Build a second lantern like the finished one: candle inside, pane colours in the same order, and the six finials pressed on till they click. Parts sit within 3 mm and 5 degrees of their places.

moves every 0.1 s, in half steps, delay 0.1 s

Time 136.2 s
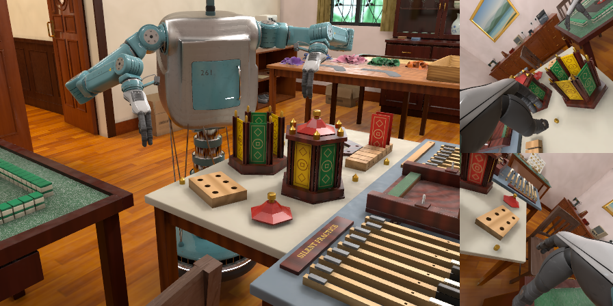C520 R437597563500600500535500407096t515488623i521606624m504606625e373573626 L574578615498600496535504594026t515473624i522433625m504432626e615541705

L608516509501518498500
L608514509501518498500e500494516
L608514509501516498500e500492508
L608514509501516498500e500502492
L606518510503518497500e499508482
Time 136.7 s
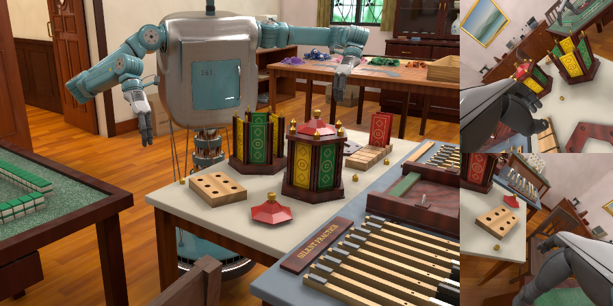C520 R437597562500600500535500407096t515488623i521606624m504606625e373572626 L602581618498600498548503588026t515473624i522433625m504432625e615540709

L606520510503518497500
L601524509501516498500
L589530508501512498500
L572536506501510498500
L553536505501508498500
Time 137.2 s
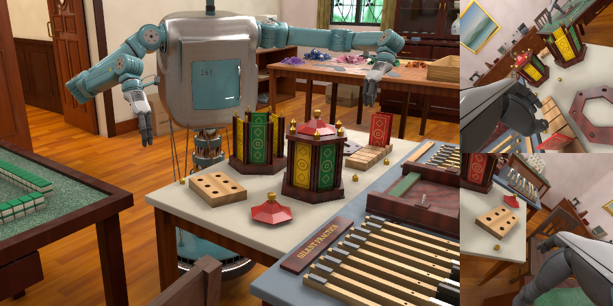C520 R438597563500600500535500407096t515488623i521606624m504606625e373572626 L628588620499600500560501580026t515473624i522433625m504432626e614543700

L533528502
L517518502499502498500
L506508500
hold
hold
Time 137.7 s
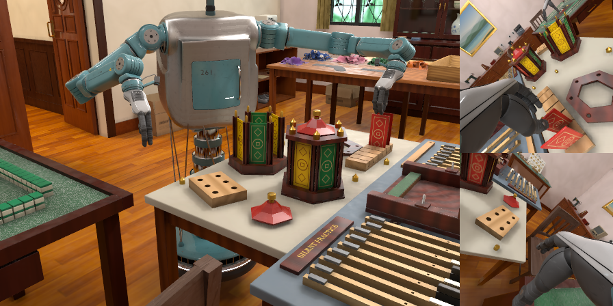C520 R438597563500600500535500407096t515488623i521606624m504606625e373572626 L634593621500600499562501578026t515473625i522433625m504432626e614545697

L500500500
hold
L500508500t500493500i499505500m500505500
L500522500
L500534500i500505500m500506500
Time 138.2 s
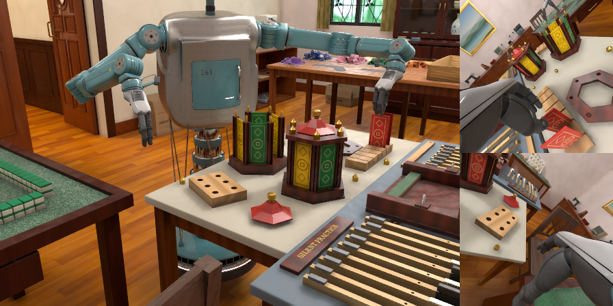C520 R437597563500600500535500407096t515488623i521606624m504606625e373572626 L634595621500600500562500578018t515469625i521436625m504436626e614546697

L501538502t500495500i500505500m500506500
L501534502t500495500i500505500m500506500
L500524500i500505500m500506500
L500514500t500495500i500506500m500506500
Lt500495500i500506500m500506500
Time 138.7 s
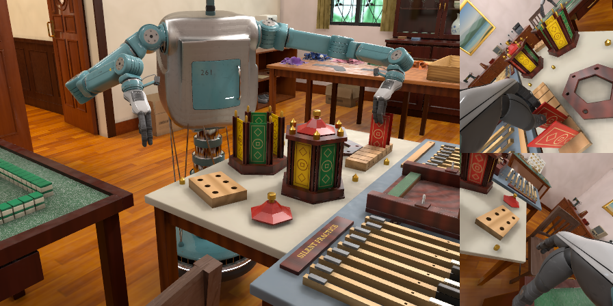C520 R437597562500600500535500407096t515488623i521606624m504606625e373572626 L634602621500600500562500578004t515463625i521443626m504444626e613548696

Lt500495500i500506500m500506500
Lt500498499i500502499m500501499
Lt501493497i500503498m501502498
Lt501491496i499504497
hold
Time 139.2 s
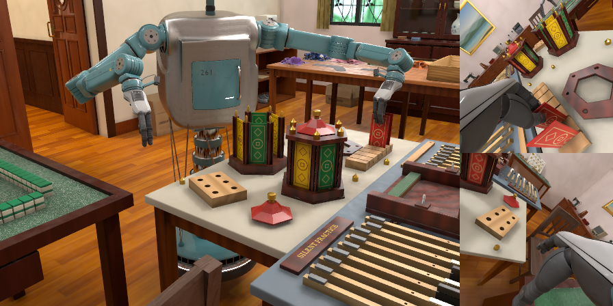C520 R438597562500600500535500407096t515488623i521606624m504606625e373572626 L634602621500600500562500578000t515461624i521446625m504446626e613548696

Li499505498m500504498
L500492500t501492498
L500482500i500505499
L498464499
L493446498500498500500
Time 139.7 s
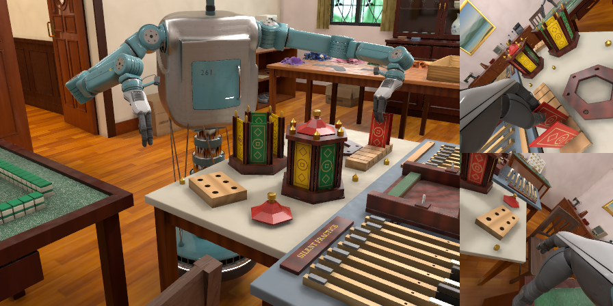C520 R438597563500600500535500407096t515488623i521606624m504606625e373572626 L634599621500600499562501578000t515460624i521446626m504446625e613547697

L486428495500492500500e508466514
L477416492500486500500
L462414487501480502500
L445420481501474502500
L434432478501468502500
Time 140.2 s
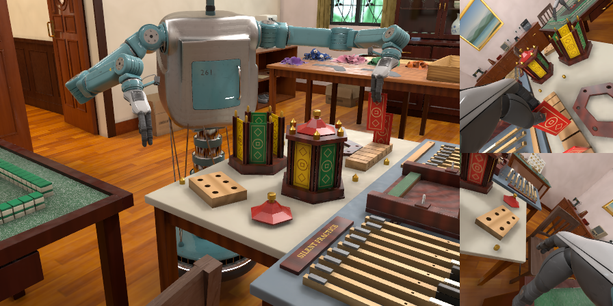C520 R438597562500600500535500407096t515488623i521606624m504606625e373572626 L624577617500600500548500588000t515460624i521446626m504446625e615540702

L429444475499464504500
L425458474499462504500
L423466473499460504500
L423472473499460504500
L423474473497460503500
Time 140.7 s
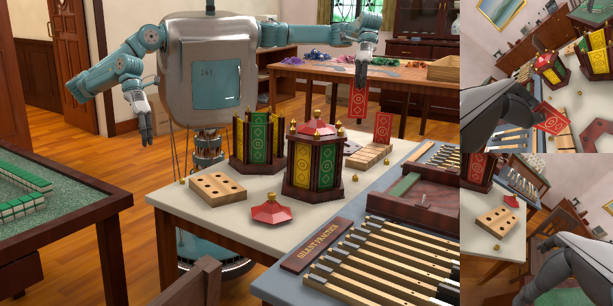C520 R437597563500600500535500407096t515488623i521606624m504606625e373572626 L606567611498600499519502598000t515460624i521446626m504446625e615537704

L423478473497460503500
L423478473497462505500
L423478473499462504500e493482450
L423476473499460502500
L423476473499460502500
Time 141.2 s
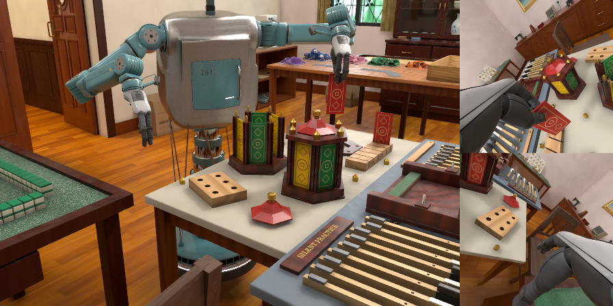C520 R438597562500600500535500407096t515488623i521606624m504606625e373572627 L586561604497600496484504599000t515460624i521446626m504446625e614534694

L423478473497460503500
L423478473497460503500
L421476475499460502500
L421476475498460501500
L423478473498460501500e445466407
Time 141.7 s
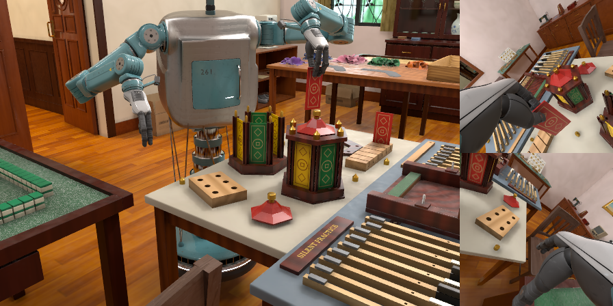C520 R438597563500600500535500406096t515488623i521606624m504606625e373572627 L564555597498600492447505585000t515460624i521446626m504446625e605529672

L423480473496462501500e438460415
L423482473498462501500e430450421
L425488474498464501500e424444431
L430498477498466501500e426442445
L444508482496472501500e437454458
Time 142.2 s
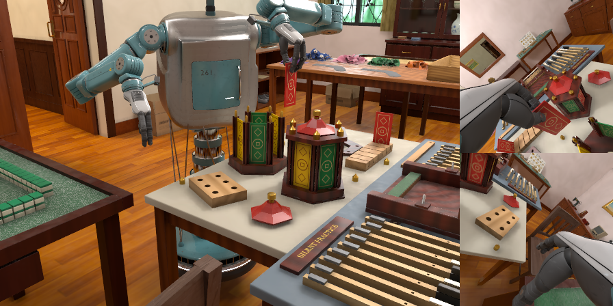C520 R437597562500600500535500406096t515488623i521606624m504606625e373572626 L546552590500600490425506565000t515460624i521446626m504447625e587516653

L459514486498478501500e450466474
L475516492498486501500e466482482
L488512495e484488494
L495506497500498500500e492486500
Le495484503
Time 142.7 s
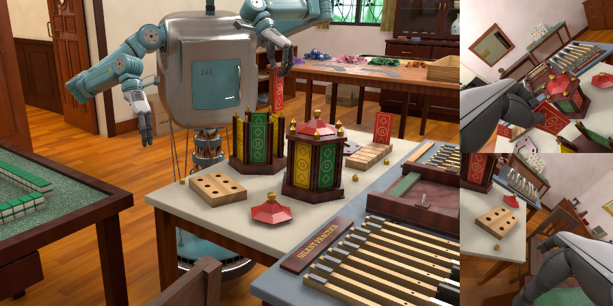C520 R438597563500600500535500407096t515488623i521606624m504606625e373573626 L540555588501599489417507556000t515460624i521446626m504447625e579511649

Lt500492497m500503499
Le500486506
hold
Le498482507
hold
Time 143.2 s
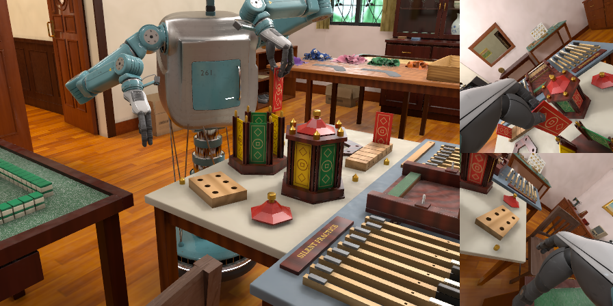C520 R437597562500600500535500406096t515488623i521606624m504606625e373572626 L540555588501599489418507556000t515460624i521446626m504446626e578507650

Le495486503
hold
L500500500
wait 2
L498500499500502500500
L497504497500506500500
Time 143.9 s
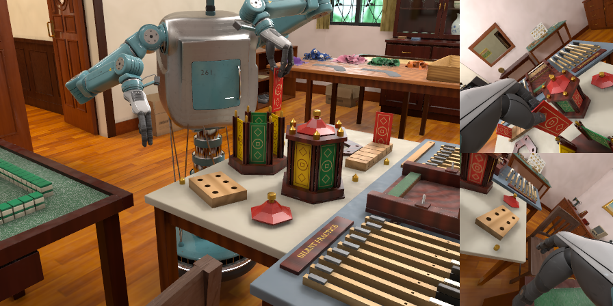C520 R438597563500600500535500407096t515488623i521606624m504606625e373572626 L540555588501599489418507556000t515460624i521446626m504446626e578505650

L497512497500506500500
L499520498
L499524498
L500522500
L498520501
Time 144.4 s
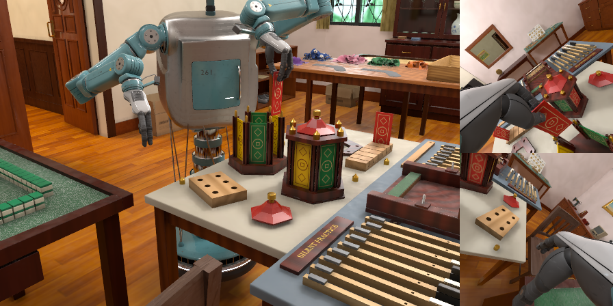C520 R437597562500600500535500407096t515488623i521606624m504606625e373572626 L540559587501599489419507559000t515460624i521446626m504446626e579508649

L500516500
L500510500
hold
L503500503
L503500505
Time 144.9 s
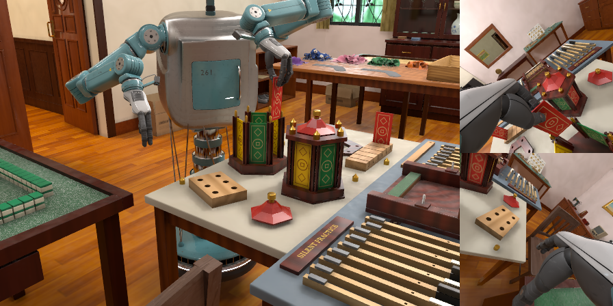C520 R437597562500600500535500407096t515488623i521606624m504606625e373572626 L540562588501599489419507559000t515460624i521446626m504446626e579509649

hold
L501502502
L499504498501500498500
L497508497503500497500
L494510493505500497500
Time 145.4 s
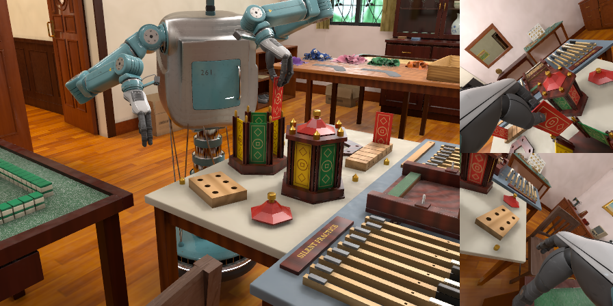C520 R438597563500600500535500407096t515488623i521606624m504606625e373572626 L540563588502599490419508559000t515460624i521446626m504446626e578509649

L496512491507500496500
L496512491507500496500
L494510491505500497500
hold
hold
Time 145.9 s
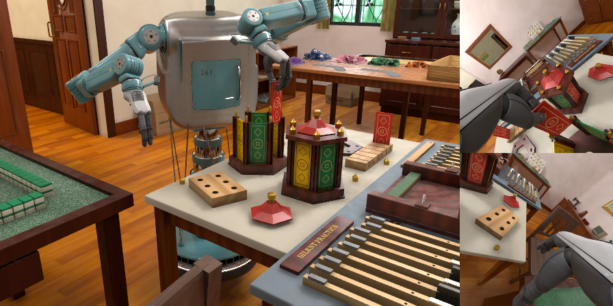C520 R437597562500600500535500407096t515488623i521606624m504606625e373572626 L539565586505600495420507559000t515460624i521446626m504446626e575510646

L500500500
hold
hold
L499512498t500494498e498500499
L500528500t500495499i500504498m500502499e497504497
L500544500502500499500t500496499e500520492
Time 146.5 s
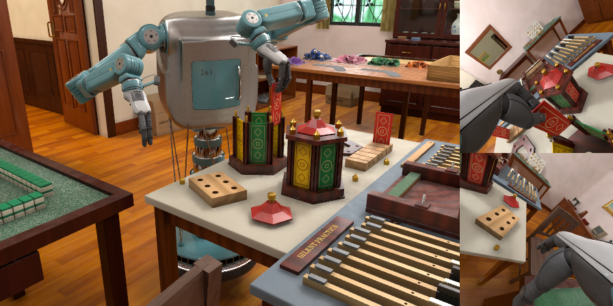C520 R437597563500600500535500407096t515488623i521606624m504606625e373572626 L539568586505600495420507559000t515461624i521447626m504446626e575511646

L500556500t500496499i500503499e499528490
L499560498
L500560500t500496499
L500562500i500503499
L500562500t500497499
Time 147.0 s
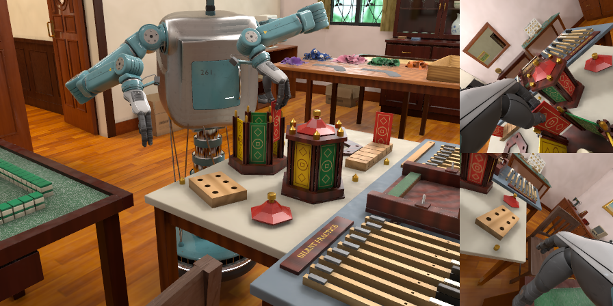C520 R437597563500600500535500407096t515488623i521606624m504606625e373572626 L539583586505600496420507559000t515461625i521446626m504446626e574519643

L500560500i500502499
L500558500e494528491
L502548499
L502534499
L500518500
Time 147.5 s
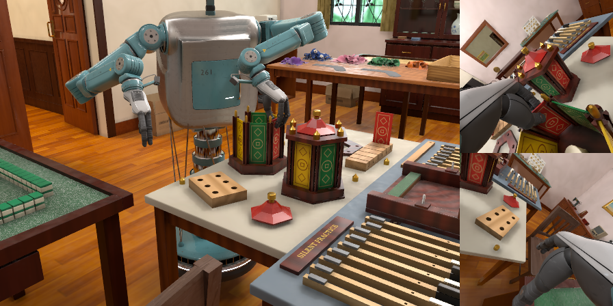C520 R437597562500600500535500407096t515488623i521606624m504606625e373572626 L539597586505600496420507559000t515461625i521446625m504446626e573526641

L500506500
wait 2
L500500500t500498500i500501500m500501500
Lt500499500i500499500m500500501
Lt500501500m500499500
L500500500t500502500i500498500m500498500
Lt500503500i500498500m500497499
Lt500503500i500497500m500497500
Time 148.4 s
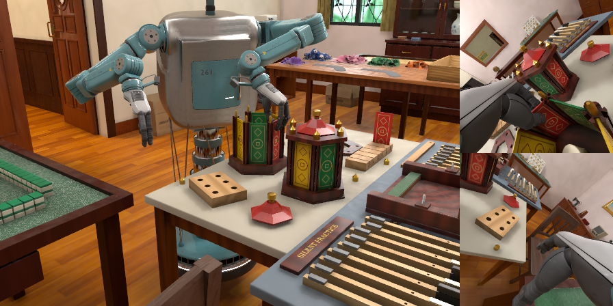C520 R438597563500600500535500407096t515488623i521606624m504606625e373572627 L539597586505600496420507559003t515463625i522445625m504445626e573527641

Lt500506500i500493500m500492500
hold
hold
hold
L500476500
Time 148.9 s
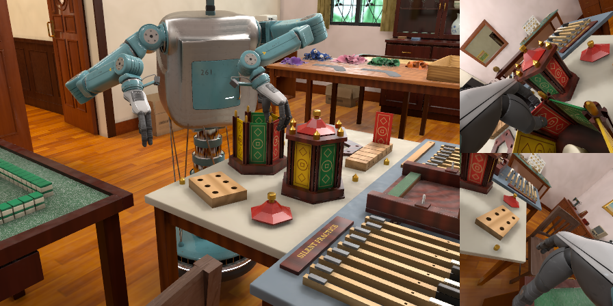C520 R437597563500600500535500407096t515488623i521606624m504606625e373572626 L539597586505600496420507559017t514469625i522438625m504437626e573527641

L500452500
L500424500
L500412500e504448514
L500420500
L500442500
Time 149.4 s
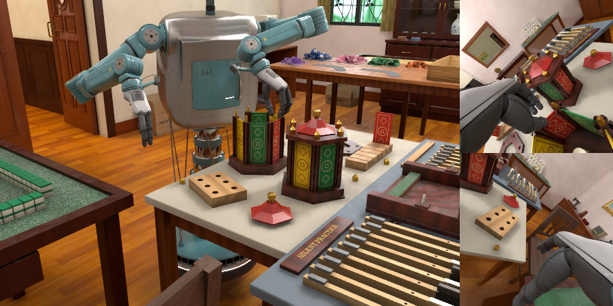C520 R438597562500600500535500407096t515488623i521606624m504606625e373572627 L539581586505600495420507559017t515469625i522437625m504437626e574517644

L500472500
hold
L500500500
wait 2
B500499495
B499498482
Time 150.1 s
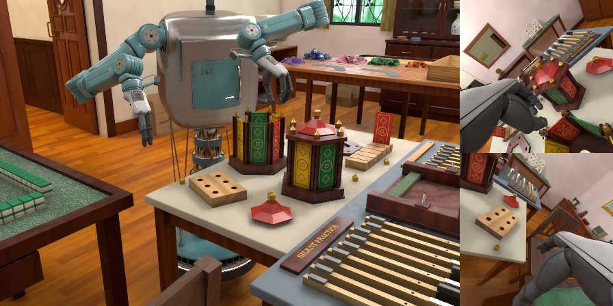C520 R437597563500600500535500406096t515488623i521606624m504606625e373572627 L539576586505600496420507559017t515469625i522437625m504437626e574515644

B499498464
B498497448
B497497441
B497496442
B498497450
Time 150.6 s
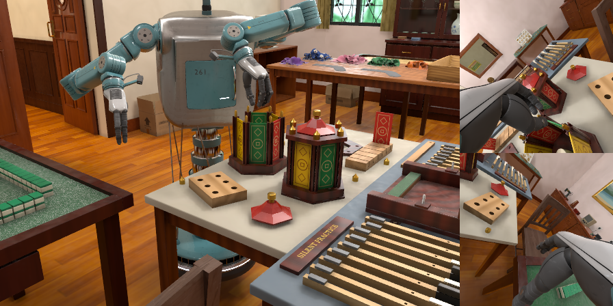C520 R413597571500600500519500402096t515488623i521606624m504606625e359572648 L516576578504600495430507572017t515469625i522437625m504437626e560515627

B499498465
B500499485
hold
hold
hold
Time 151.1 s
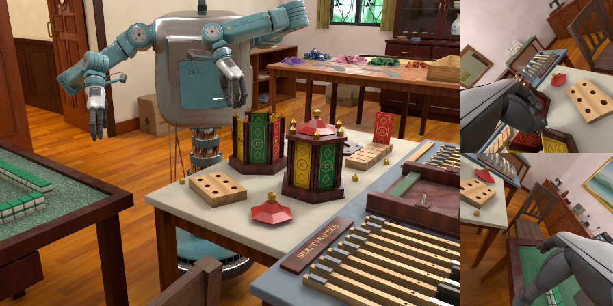C520 R401597577500600500511500401096t515488623i521606624m504606625e355572655 L505576575504600495437507577017t515469625i522437625m504437626e554515622

hold
L509498504500502500500t501501500i500499500
L525498510500506500500t501505500i500495500m500496500
L548494518500514500500
L569492527500520500500
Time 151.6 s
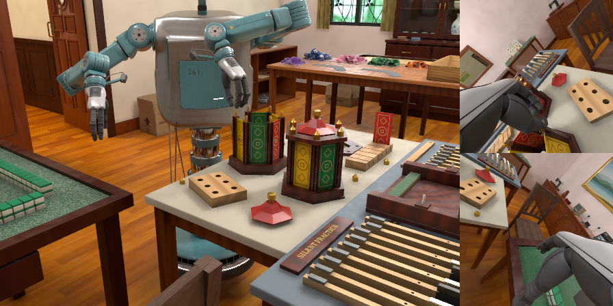C520 R401597577500600500511500401096t515488623i521606624m504606625e355572655 L508575576504600494439507579021t515471625i522435625m504435626e560514625

L588490535502526501500
L599490540502528501500e619494574
L606490542502530501500e621500592
L606488542502530499500e614514603
L606490542502530499500e605522615
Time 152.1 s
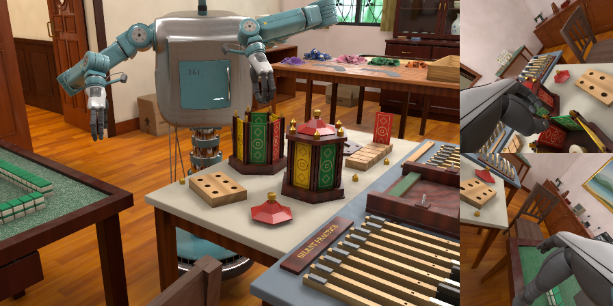C520 R401597577500600500511500401096t515488623i521606624m504606625e355572655 L532573586502600495460505592026t515474625i522433625m504433626e590515645

L606494542502530499500
L608496542502530501500
L608498542502530499500
L608500542502530499500
L606502542502532499500
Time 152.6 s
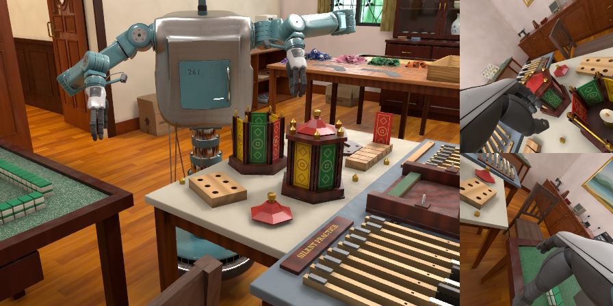C520 R401597577500600500511500401096t515488623i521606624m504606625e355572655 L560571597500600496487504599026t515474625i522433625m504433626e610527679

L608504542502532499500
L608508542502530499500
L608512542501530498500
L606514542503532497500
L606518542503532497500e490528550
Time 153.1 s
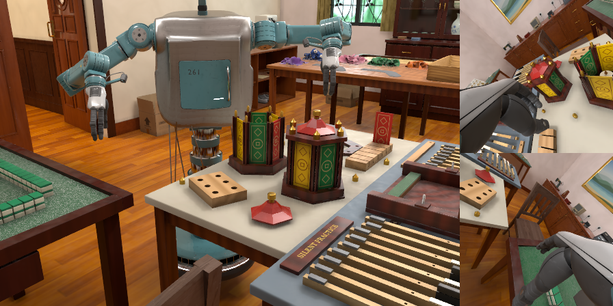C520 R401597577500600500511500401096t515488623i521606624m504606625e355572655 L588573608499600497514503599026t515474625i522433625m504433626e611538703

L606520541501532498500e494524531
L604524541502532499500e495516520
L604526541501530498500e498510507
L604528541501530498500
L602530542501530498500
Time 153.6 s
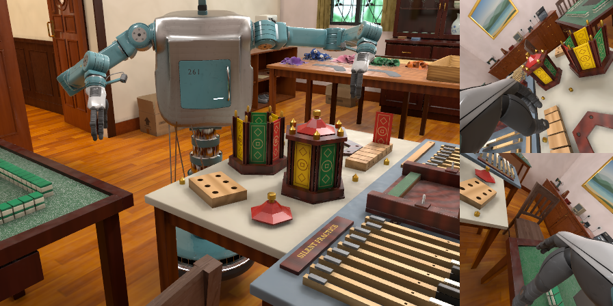C520 R401597577500600500511500401096t515488623i521606624m504606625e355572655 L618580620499600498543502590026t515474625i522433625m504433626e610542708

L595536537503528497500
L587540533501526498500
L569542527501520498500
L553542519501514498500
L532532512501510498500
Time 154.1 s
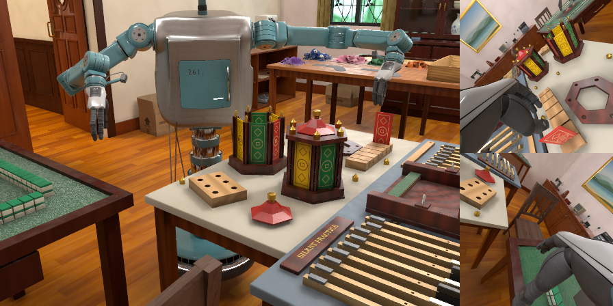C520 R401597577500600500511500401096t515488623i521606624m504606625e355572655 L637589627499600500559501580026t515474625i522433625m504433626e611538699

L518520506
L507510502499502498500
hold
hold
L500500500
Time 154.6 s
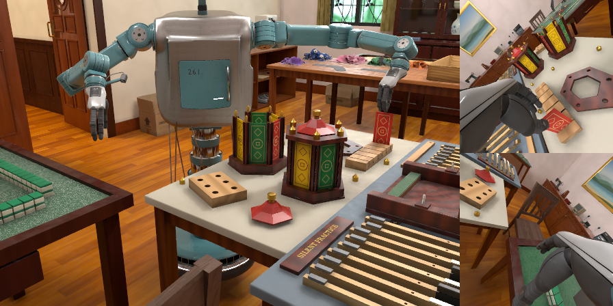C520 R401597577500600500511500401096t515488623i521606624m504606625e355572655 L640593629500600500562500578026t515474625i522433625m504433626e611537697

hold
L500508500t500492500i500505500m500506500
L500522500
L498534501i500505500m500506500
L500540500t500494500i500506500m500506500
L500536500t500494500i500505500m500506500
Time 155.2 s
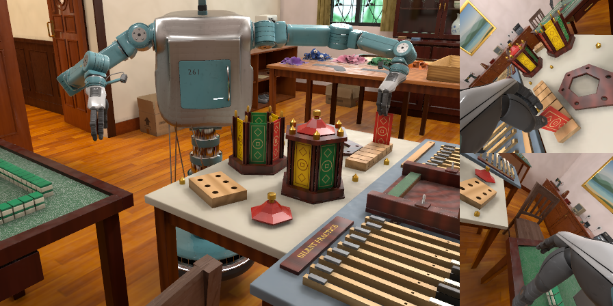C520 R401597577500600500511500401096t515488623i521606624m504606625e355572655 L640599629500600500562500578012t515466625i522438626m504440626e611537696

L500526500t500494500i500506500m500506500
L500514500t500494499i499506499m500506499
Lt500494499i500506499m500506499
Lt500498500i500505500m500501500
Lt500497499i500499500m501501499
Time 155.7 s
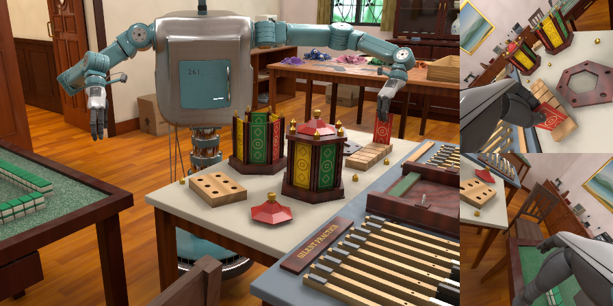C520 R401597577500600500511500401096t515488623i521606624m504606625e355572655 L640602629500600500562500578000t515461625i522446626m504446626e611537695

Lt500493498i499502499m501502499
Lt501489496i499503498m501504498
Lt500491497i499505498m500504498
Li500505498m500505498
L500492500
L500482500
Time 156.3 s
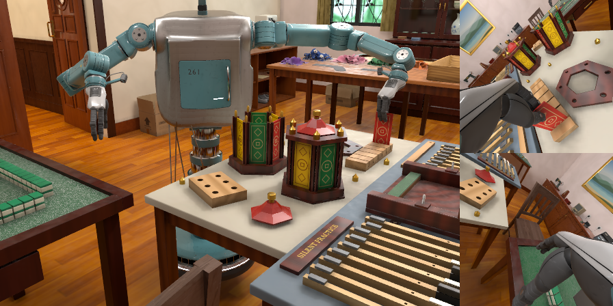C520 R401597577500600500511500401096t515488623i521606624m504606625e355572655 L640602629500600500562500578000t515460625i521446625m504446626e611537695

L498464501
L498444501
L494424500500498500500
L487408497500494500500
L476402496501490502500
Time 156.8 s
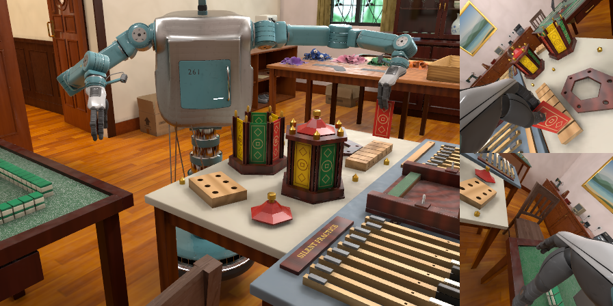C520 R401597577500600500511500401096t515488623i521606624m504606625e355572655 L639586628500600500561500579000t515460625i521445625m504446626e611537700

L463400493501486502500
L446408489501480502500
L430416487501474502500
L418430486501470502500
L409442485499466504500
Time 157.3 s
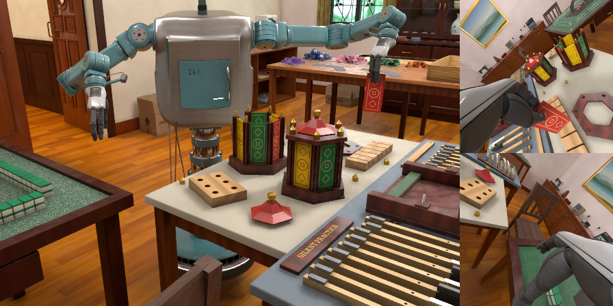C520 R401597577500600500511500401096t515488623i521606624m504606625e355572655 L624563626500600500544500590000t515460625i521445625m504446626e610539707

L402452482499464504500
L398460481499462504500t501491497e496510509
L394466482499460504500
L394468482497460505500
L394472482499462504500
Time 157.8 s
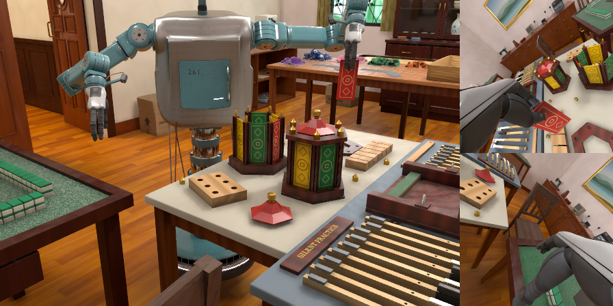C520 R401597577500600500511500401096t515488623i521606624m504606625e355572655 L597553621498600498511502599000t516459625i521445625m504446626e610540708

L394476482499460504500
L394480480499460504500
L394482480497460505500
L394484482497460503500
L394488482497460503500e490432397
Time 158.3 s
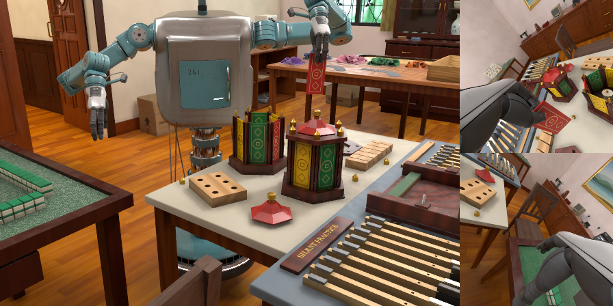C520 R401597577500600500511500401096t515488623i521606624m504606625e355572655 L570547617497600495476504597000t516459625i521445625m504446626e611529692

L394492482497460505500
L396494482497460505500
L394498482499460502500
L394500480499462502500e411408374
L392504481499462502500e390394396
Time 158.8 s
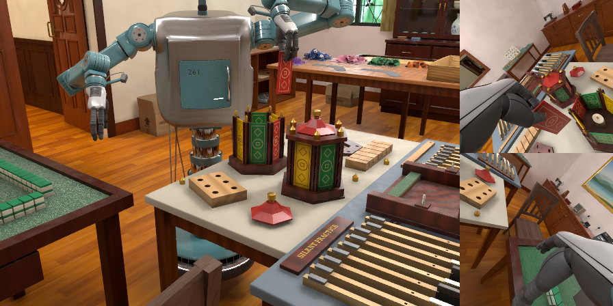C520 R401597577500600500511500401096t515488623i521606624m504606625e355572655 L542546612498600492444505583000t516459625i521445625m504446626e598508660

L394508482496460501500e373388419
L398514483496462501500e364398438
L409522485496466501500e368424452
L427528488498472501500e391462456
L446532491499480502500e420492461
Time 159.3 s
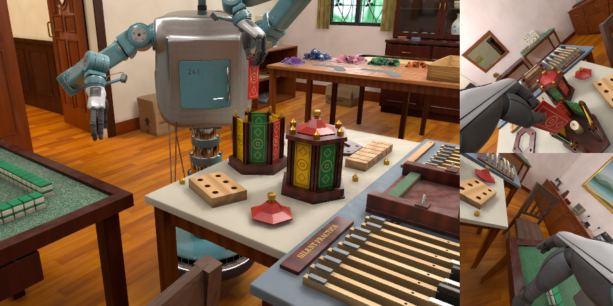C520 R401597577500600500511500401096t515488623i521606624m504606625e355572655 L518551608501599489421507561000t516459625i521445625m504446626e566486644

L467524494499488502500e450500476
L482516496e467492494
L492508500500498500500e482488503
Le489488507
hold
